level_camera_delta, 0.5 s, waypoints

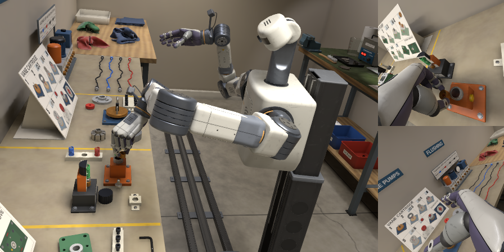R -43 357 1520, -80 35 -48, -53 -5 85, 96, tips 15 -12 123, 21 106 124, 4 106 125, -13 107 122, -28 104 102. L -149 616 1030, -3 100 -2, 69 3 72, 8, tips 15 -31 124, 16 -62 125, 7 -45 62, -10 -41 56, -22 -41 51. Base. Camera 724, 5 44 90, 99 -11 0

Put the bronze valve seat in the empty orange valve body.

R500500500 L490503509500500500492t502486496i502512496m500500500r499498499l500499500
